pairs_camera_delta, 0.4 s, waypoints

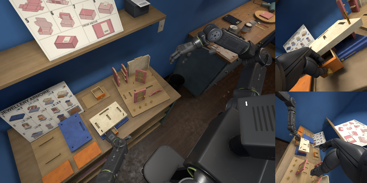R 219 -163 740, -24 55 80, -94 5 -32, 66, tips 12 0 105, 20 79 105, 6 79 105, -8 34 56, -18 33 50. L -180 311 954, -17 37 92, 71 69 -15, 7, tips 12 -27 104, 21 -46 106, 5 -47 106, -8 -34 49, -17 -32 45. Base. Camera 1069, 4 -53 -85

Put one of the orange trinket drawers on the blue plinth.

R: position x=+0 y=+0 z=+0 grip=+1 index index_x=+0 index_y=+0 index_z=+0 middle middle_x=+0 middle_y=+0 middle_z=+0 ring ring_x=+0 ring_y=+0 ring_z=+0 little little_x=+0 little_y=+0 little_z=+0 | L: position x=+20 y=+4 z=-20 rotation rx=+8.1 ry=-5.1 rz=-3.0 grip=+19 thumb thumb_x=+1 thumb_y=+11 thumb_z=+0 index index_x=+0 index_y=-14 index_z=-1 middle middle_x=+0 middle_y=-11 middle_z=+0 ring ring_x=+0 ring_y=+0 ring_z=+2 little little_x=+0 little_y=+0 little_z=+1
